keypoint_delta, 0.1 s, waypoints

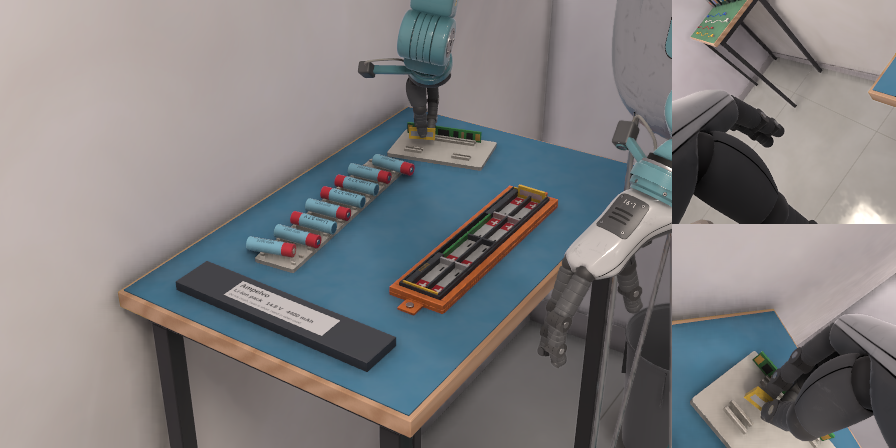R 113 693 1474, 1 100 6, 17 -6 98, 0, tips 15 39 124, 22 53 125, 4 54 125. L 229 602 822, 0 100 0, 80 0 60, 96, tips 15 12 123, 21 -106 124, 4 -106 125. Base. Camera 736, -2 51 86, 100 3 0

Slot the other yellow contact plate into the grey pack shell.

R498484488501500498501500498t502516494i499490496m500495498 L500500500 B500500500
